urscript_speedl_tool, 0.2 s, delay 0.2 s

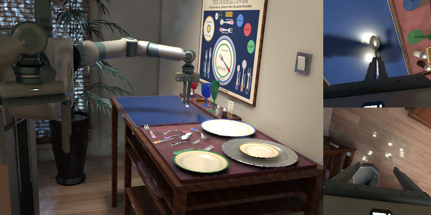R -276 311 723, 0 100 0, -83 0 -56, 128. L 158 455 1864, -1 100 -1, 100 1 7, 8. Base. Camera 532, 1 26 97, 100 -4 0

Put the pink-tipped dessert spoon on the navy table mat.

speedl(in_tool([-0.001, -0.001, -0.001, 0.00, 0.00, 0.00]), a=5) # right
rq_move(0) # right
speedl(in_tool([0.198, 0.067, 0.072, 0.00, -0.01, -0.22]), a=5) # left
rq_move(255) # left
set_base([0.000, 0.000, 0.00])
